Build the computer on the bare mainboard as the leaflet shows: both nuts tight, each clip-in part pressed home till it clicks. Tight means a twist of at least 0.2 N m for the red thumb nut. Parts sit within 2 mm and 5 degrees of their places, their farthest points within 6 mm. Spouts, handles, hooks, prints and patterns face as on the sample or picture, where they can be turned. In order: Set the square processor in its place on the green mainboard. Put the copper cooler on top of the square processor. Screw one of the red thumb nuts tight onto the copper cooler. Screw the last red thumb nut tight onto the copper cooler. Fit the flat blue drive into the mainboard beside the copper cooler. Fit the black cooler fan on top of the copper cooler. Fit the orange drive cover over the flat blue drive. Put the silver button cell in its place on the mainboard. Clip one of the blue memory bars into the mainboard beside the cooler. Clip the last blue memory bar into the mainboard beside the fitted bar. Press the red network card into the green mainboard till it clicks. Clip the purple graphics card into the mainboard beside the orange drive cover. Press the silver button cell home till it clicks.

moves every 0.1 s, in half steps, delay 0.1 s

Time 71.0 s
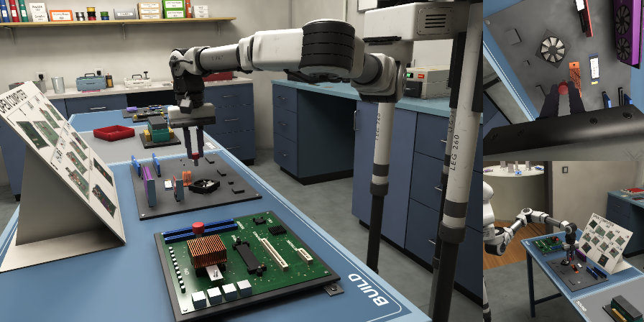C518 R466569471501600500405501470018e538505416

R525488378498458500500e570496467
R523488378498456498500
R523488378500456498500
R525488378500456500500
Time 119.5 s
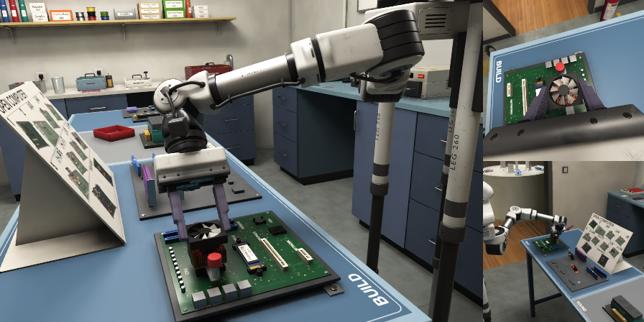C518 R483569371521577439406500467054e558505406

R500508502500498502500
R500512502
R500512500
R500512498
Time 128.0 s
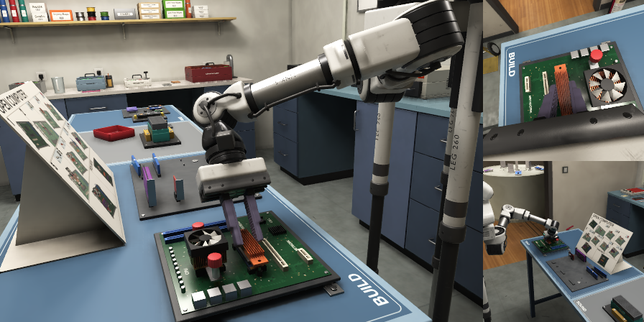C518 R499576376522577440406500466022e571502404

R500504500
R500506500
R498508500502502500500
R498510500
R500514500
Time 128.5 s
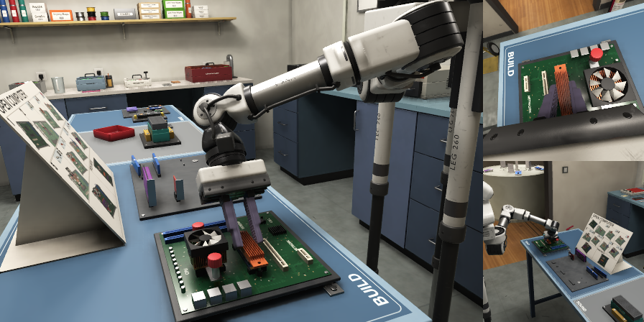C518 R499577376522577440406500466022e571503404

R500516500
R500522500502500500500
R502532500506500499500
R502540498
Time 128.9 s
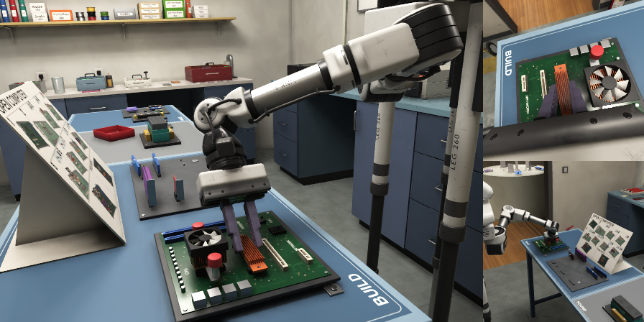C518 R499578376521577440406500467022e571504403

R502546498508500499500
R502548498
hold
R496508497500500500500
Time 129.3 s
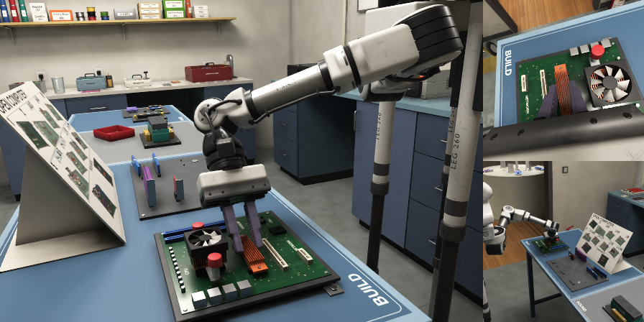C518 R499579376522577440406500466022e570505403

hold
hold
hold
hold
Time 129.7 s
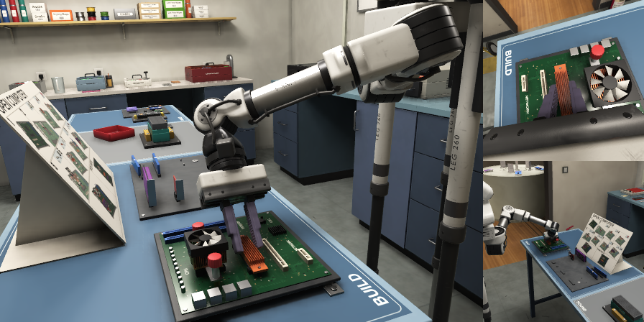C518 R499579376522577440406500466022e571504403

R496506497
R498506496
R498504498
R500502500
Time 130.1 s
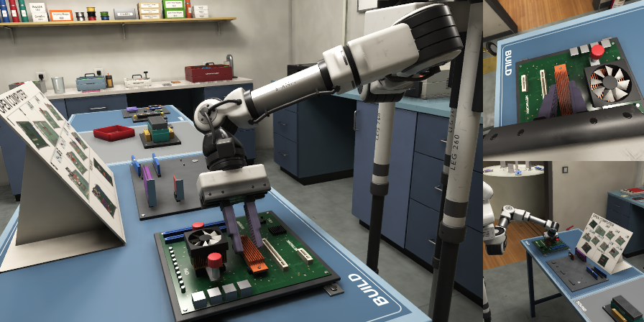C518 R499579376522577440406500466022e571504403

hold
R500500500
R500496500
R500494502
hold
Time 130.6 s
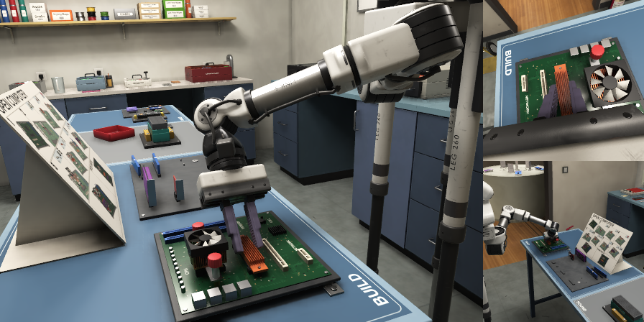C518 R499579376521577440406500467022e571504403

hold
R500498502502500498500
R500500500502500498511
hold
hold
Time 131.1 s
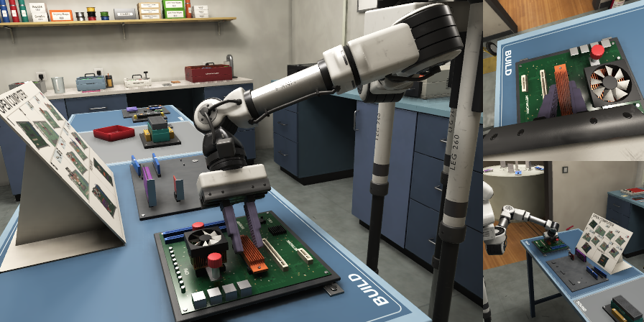C518 R499579376522577440406500467022e571504403

hold
R500502502
hold
R500500500
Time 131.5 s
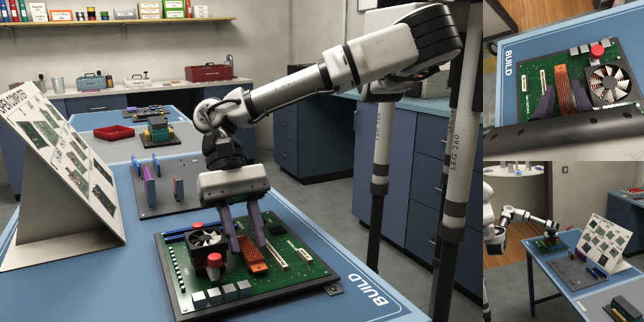C518 R499579376522577440406501467033e571504403

R500486500
R500470500
R500464500500500500503
R500464502
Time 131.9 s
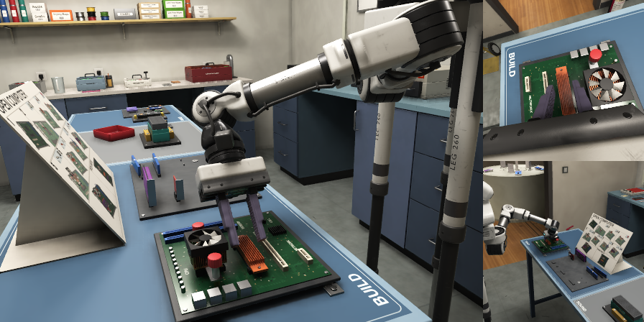C518 R499574376522577440406501467033e572501404

R499462504500502500500
R496460513500508500500
R483472542500528500500e517482504
R469488574500548500500e523508493
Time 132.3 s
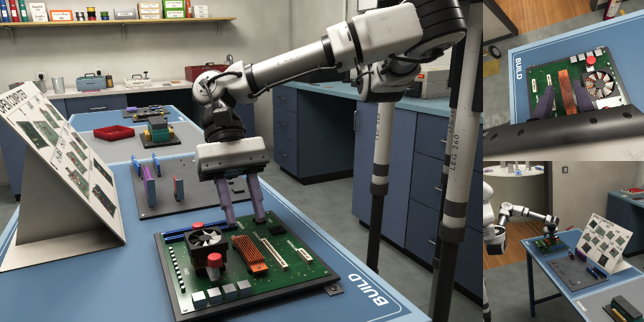C518 R498566378519577439404501471036e573497405

R462500594500560500500e521516491
R459506602500564500500e515512494
R459510606502566500500e513528490
R459510608502566500500e509534489
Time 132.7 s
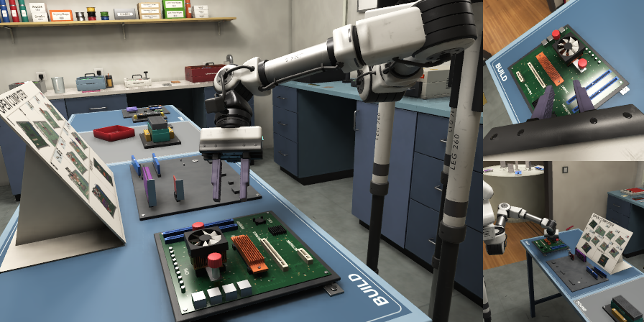C518 R490567399491577437401501516036e577499404

R457508608500566500500
R458508610500566500500
R460510612502566500500
R462510612502566500500
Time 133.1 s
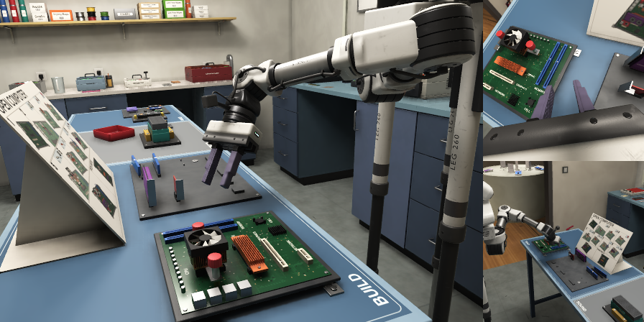C518 R481568423462578450421502562036e577503403

R462510612502568500500
R462510614502568500500e480508501
R464510615502566500500e472506502
R464510615500566500500e464510503
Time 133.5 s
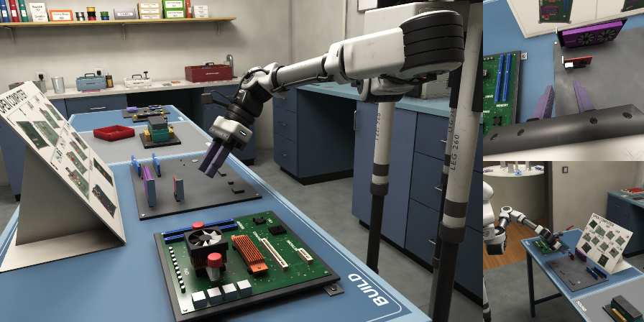C518 R473571451442578478467501594036e571506403

R466510615500566500500e458512505
R468510615502566500500e457510508
R468508615502568500500e449506513
R468510615502568500500e441504516
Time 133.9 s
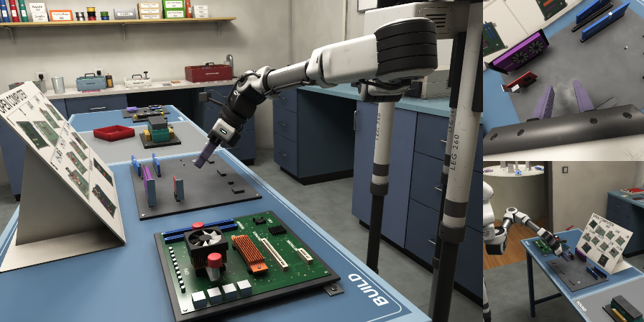C518 R467572473438578505510501600036e564507404

R472510616502566500500e432504523
R474510616502566500500
R474510614500566500500
R476508612500566500500
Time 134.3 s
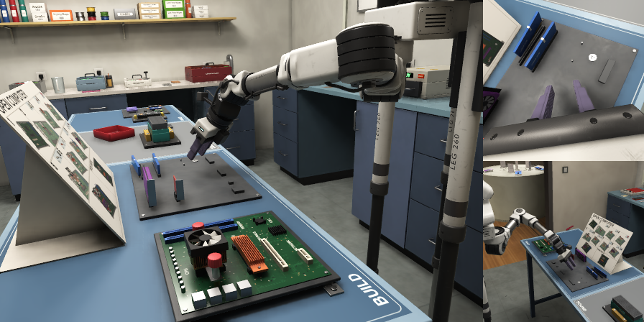C518 R461575502451578538562501579036e545509410

R479510602500560498500
R483512587500552500500
R489518560500538500500
R494522533500522500500
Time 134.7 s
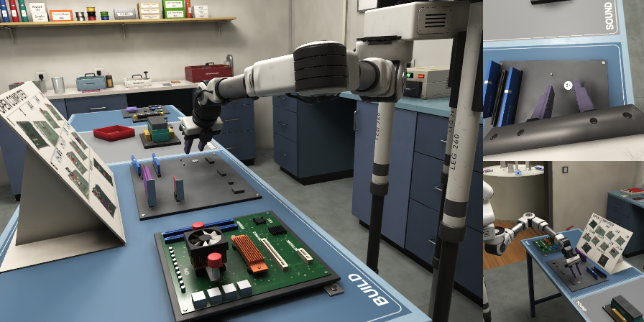C518 R457577519467578553585500552036e533514417

R498514512
R501504504500502500500
R500500500
hold
hold
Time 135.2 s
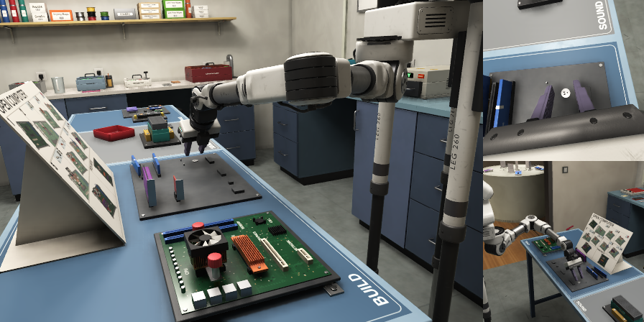C518 R457579522471579555588500547036e529518419

R500510498502500502500
R500518498
R500522498
R500522500
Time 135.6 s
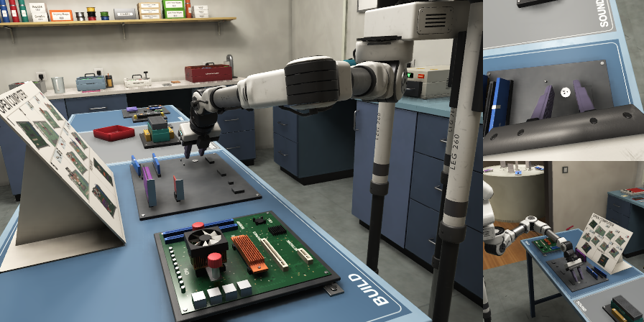C518 R457582522471578556588500547036e529520419

R500516500
R500508500500500500464
hold
hold
hold
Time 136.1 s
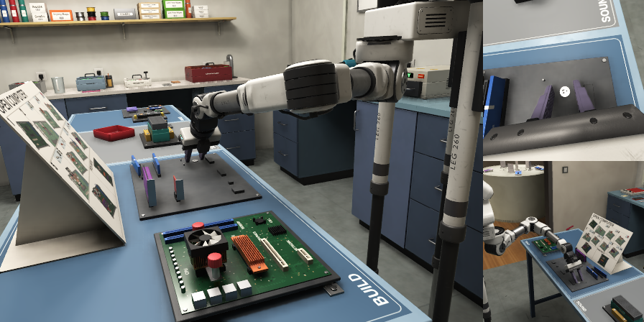C518 R457584522471578556588500547036e529522419

hold
hold
hold
hold
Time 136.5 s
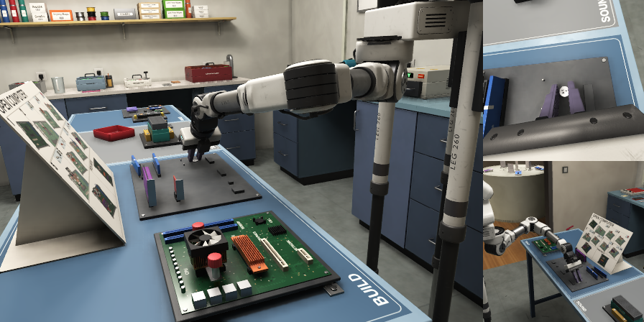C518 R457584522471578556589500547017e529522419

R500500498
R499486496500498500500
R502470488500492500500
R511468462500472500500
R520476433500450500500
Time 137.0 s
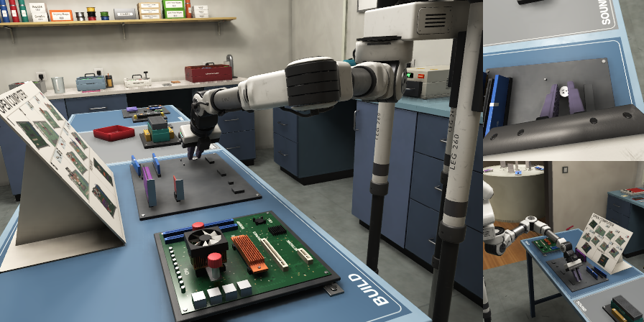C518 R457582520469578555587500549016e530519418

R524486418500438500500e565444470
R527492412500436500500e566472467
R527496410500434500500e560498468
R527496410500432500500
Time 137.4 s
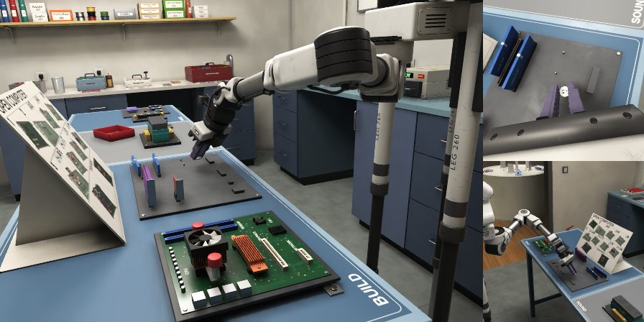C518 R462578504450578538560500580016e543509411

R529498412500432500500
R531498409500434500500
R533498407500434498500e533504488
R535498409500434498500e525498493
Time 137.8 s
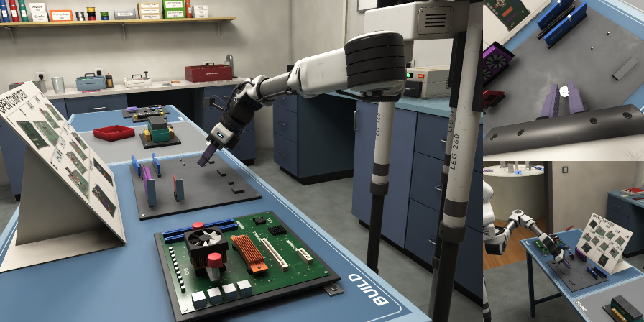C518 R468577484438578509515500599016e554512406

R535496409500434500500e522494495
R537498409500432500500e518494496
R539498408500432498500
R541498410500434498500
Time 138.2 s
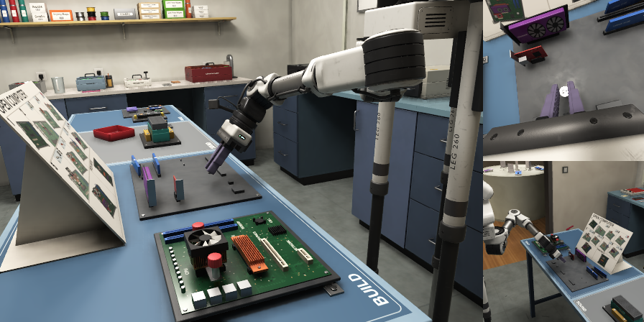C518 R475576464441578479466500594016e560511404

R541498410500434498500
R541500412500432498500
R543498412500432498500
R543498414500434498500
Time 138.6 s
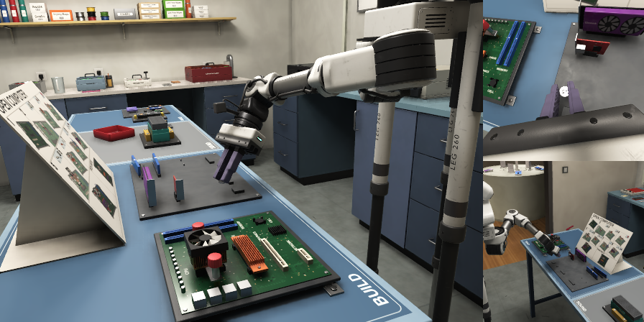C518 R485576443461578451421500562016e565512403

R544498416500434498500e512476500
R546498418500434498500e509458507
R546496418500434498500e513468504
R544498420500434500500e511466507
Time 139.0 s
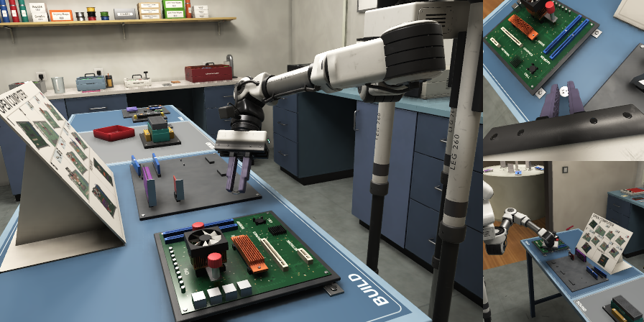C518 R493575426486578439403500523016e567508403

R541502424500438500500e509474505
R538502433500444500500
R528512452500460500500
R515522474500478500500
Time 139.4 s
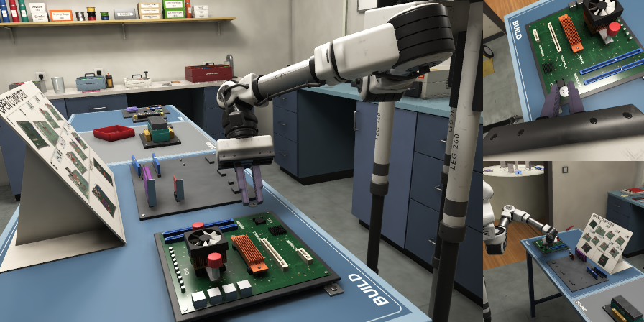C518 R502575410515578439403500476016e569503403

R507516491
R502506498500498500500
hold
hold
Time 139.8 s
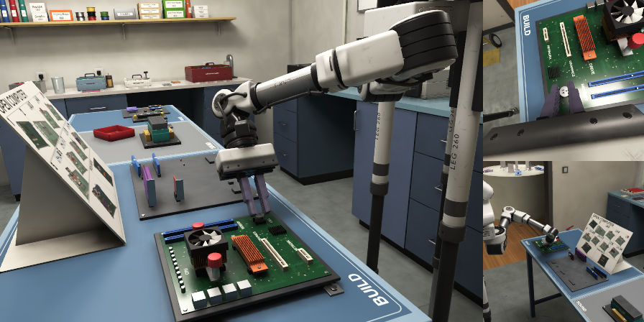C518 R504578406521578441406500466016e570506403

hold
hold
R498500502
hold
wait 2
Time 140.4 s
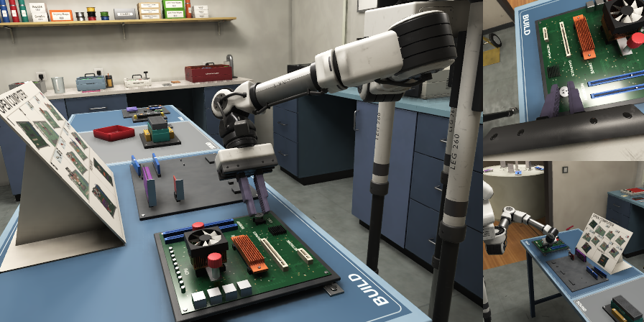C518 R504578406521578441406500467016e569506403

R500504500
R502508500
R502510500502500500500
R500510500
R500508500
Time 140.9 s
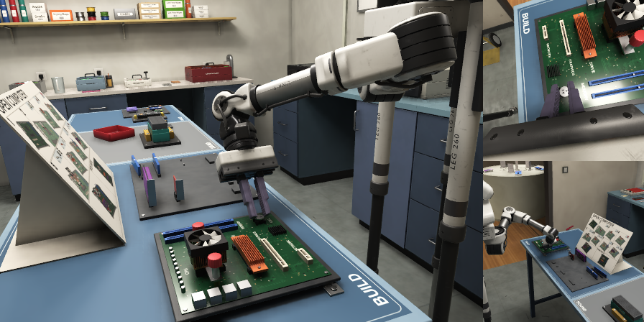C518 R504580406521579442406501467016e569507403

R500510500
R500518498502500500500
R500526498504500499500
R500534498506500499500
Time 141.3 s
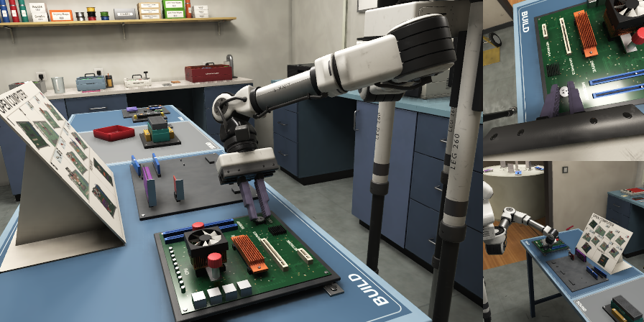C518 R504580407521578442406501466016e569507403

R499540496
hold
hold
R500530498
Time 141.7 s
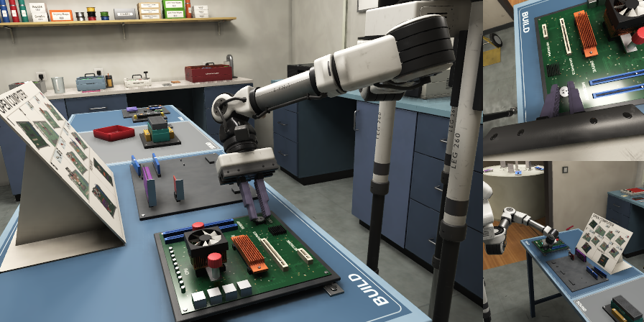C518 R504580407522578441406501466016e568508403

R500520498504500501500
R500510498502500502500
R498500500
R498498500500500500500
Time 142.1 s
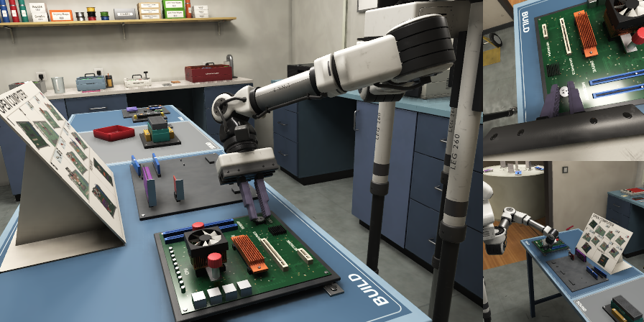C518 R504580407522578442406501466016e569507403

hold
hold
R500504498
R500506498502500502513
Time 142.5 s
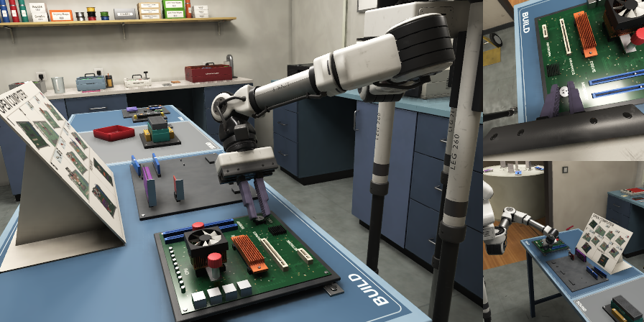C518 R504580407522578442406501466016e569507403

hold
hold
hold
R500504500
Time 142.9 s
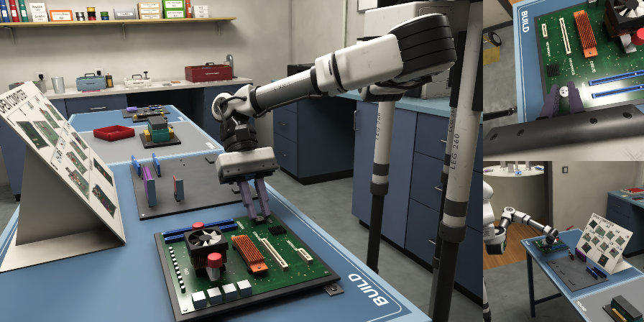C518 R504581406521579442406501466029e569507403

hold
R500498500
R498482502500502500500
R493466507498508500493
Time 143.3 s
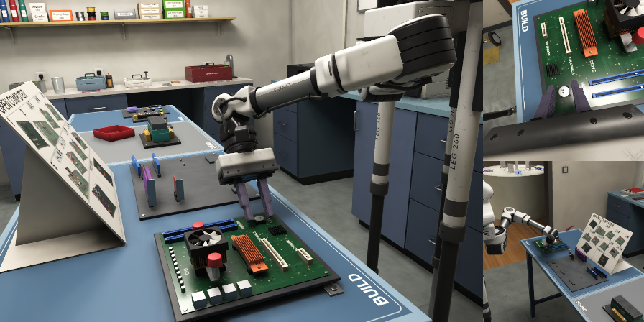C518 R504580406521579442406501466029e569507403

R473464526498530500500
R451472546500550500500
R439484560500562500500
R438492564498566500500
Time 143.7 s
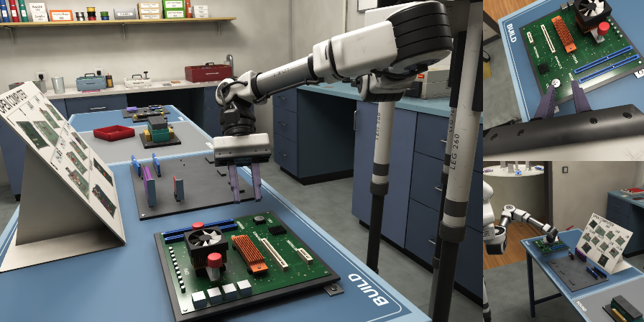C518 R497574414505578438400500492029e568502404

R436496567498568500500
R436496569500568500500
R436496569500568500500
R436496571498568502500
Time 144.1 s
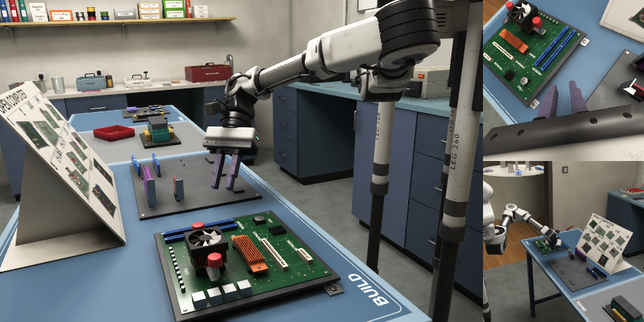C518 R483573428474578443409501542022e564500406

R436496571500568502500
R439496572500568502500
R439496572500568502500
R439496574500568502500
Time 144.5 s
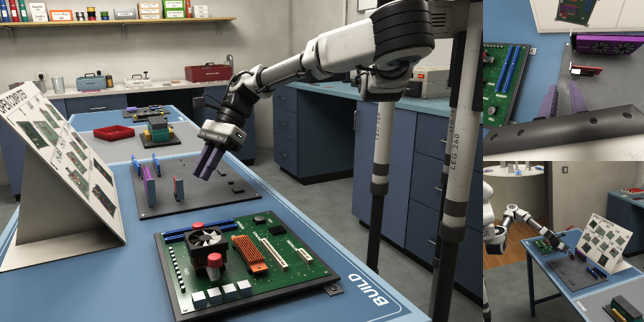C518 R470572444449577462442501581022e563501406

R441496574500568502500e492506501
R443496576500568502500
R445496576500568502500
R445498576502568500500
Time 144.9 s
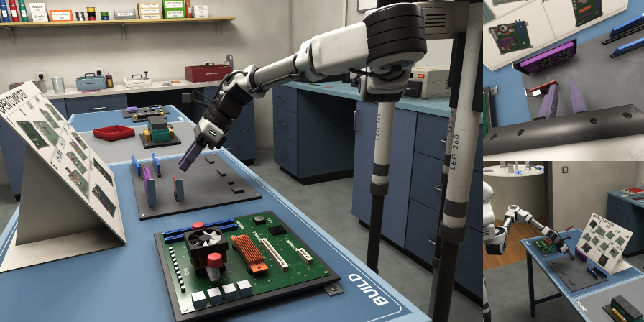C518 R458571461436576492489501599022e560502406

R445500576502570500500
R447500577502570502500
R451500577502568502500
R453500575502568500500
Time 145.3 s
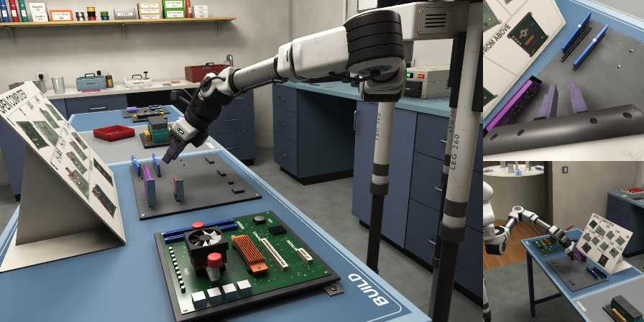C518 R447570478440576525540500592022e552504408

R453500573500568500500
R453502573500568502500
R457502572500568502500
R462506567502564502500
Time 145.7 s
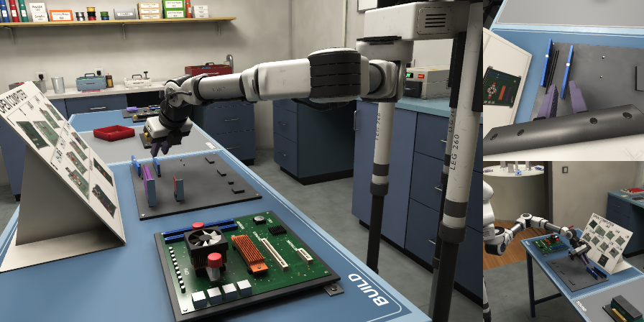C518 R435570496463576554583500556022e533521416

R474514550502548502500
R484520530500530502500
R492512513
R499504504500504500500
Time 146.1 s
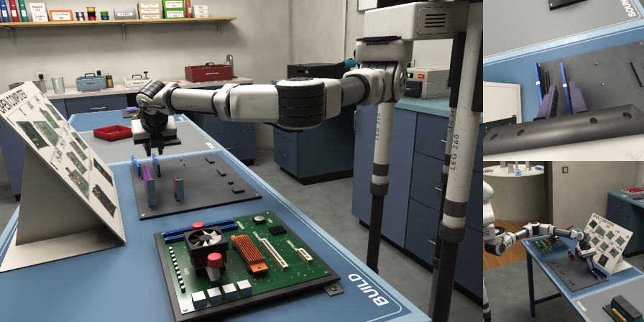C518 R431573503477575562594500534022e524529422

hold
hold
R500508498498498500500
R500518498
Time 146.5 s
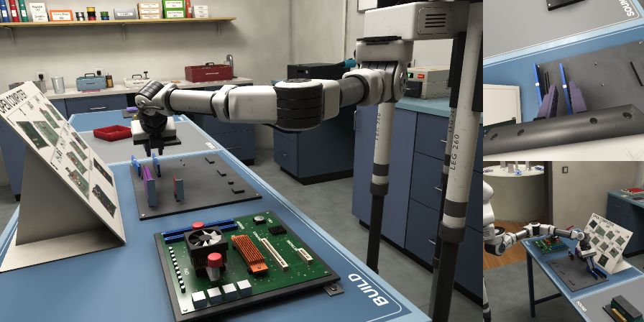C518 R431573504478575562594500534022e524530423

R502524500
R502524500
R500516500
R500508500500500500478
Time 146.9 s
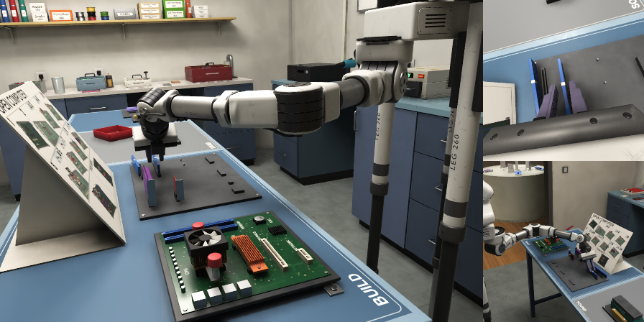C518 R431578503477575562594500534022e524532423

hold
hold
hold
hold
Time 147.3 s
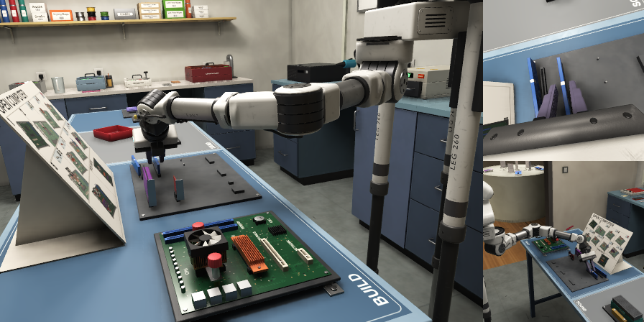C518 R431579503477575562594500534015e524532423

hold
R500498500
R500486500
R502472498500498500500
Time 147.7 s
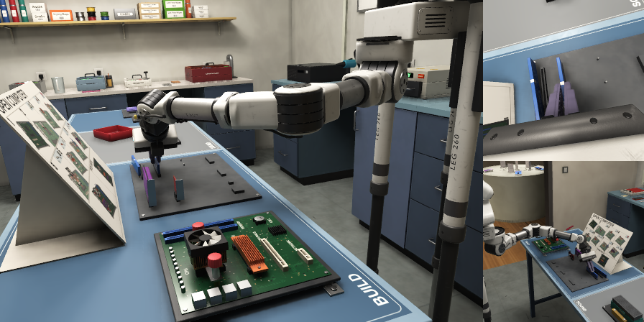C518 R431578503477575562594500534005e524532423

R508460483500492500500
R515452462500484500500
R527456428500470500500
R540464400500456500500
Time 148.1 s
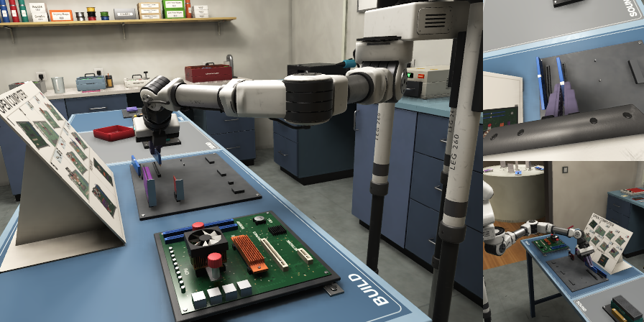C518 R434570498472576559591501542005e528527420

R546468383500450500500
R549468381502450500500
R549470379502450500500
R549472379500448500500
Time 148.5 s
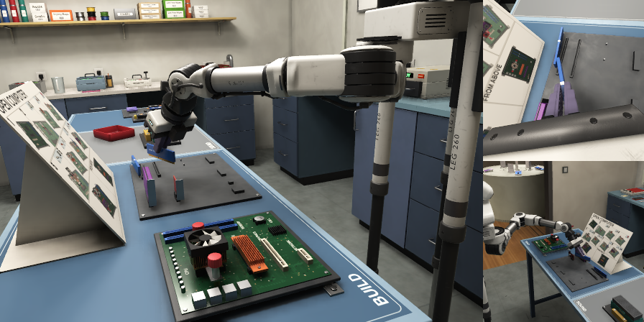C518 R444563473452575545569500573005e550516407

R551478377500448500500
R553486376500448500500
R553490374500448500500
R555496374500448498500e587468503
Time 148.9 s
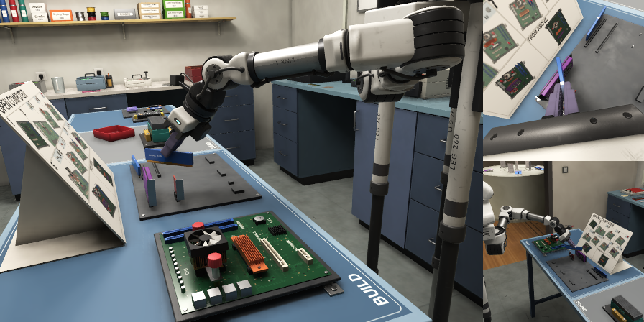C518 R456558442437575520531500595005e578501403

R555510376500448498500e579494500
R553524378500448500500e567500502
R553534380500450500500
R554538386500452500500
